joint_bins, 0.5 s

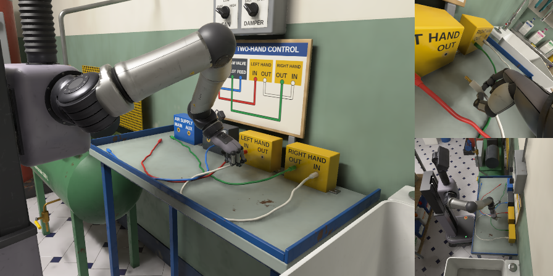R joints 125 37 33 115 77 80 -11, 473 -240 38, 26 -2 -97, -6 -100 0, 0, tips 15 29 91, 16 45 92, 5 37 53, -8 36 47. Torso joints 700. Base. Camera -270 -772 386, 73 63 -27, 66 -75 1

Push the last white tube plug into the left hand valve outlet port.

116 120 131 95 140 126 109 2 129 132 125 129 125 126 128 128 128 128 128 128 128 128 128 128
